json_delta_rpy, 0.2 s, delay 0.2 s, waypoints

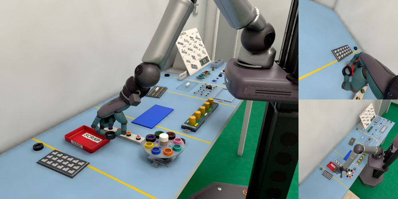R 530 330 96, 4 1 -100, 99 16 4, 17, tips 17 24 107, 17 68 108, 6 44 65, -10 40 59, -21 40 53. Base. Camera 278 955 517, 18 -90 -41, -98 -19 0

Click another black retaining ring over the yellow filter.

{"arm": {"position": {"x": -91.2, "y": -19.9, "z": 26.7}, "rotation": {"roll": 0.1, "pitch": 0.0, "yaw": -14.3}, "grip": 0.03, "thumb": {"thumb_x": 0.5, "thumb_y": 10.0, "thumb_z": -4.0}, "index": {"index_x": 1.8, "index_y": -11.0, "index_z": -5.0}, "middle": {"middle_x": 0.0, "middle_y": 1.0, "middle_z": -2.1}, "ring": {"ring_x": -0.9, "ring_y": 0.8, "ring_z": -1.2}, "little": {"little_x": 0.1, "little_y": 0.6, "little_z": -1.2}}, "base": {"forward": -0.4, "left": 0.0, "turn_left": 0.0}}
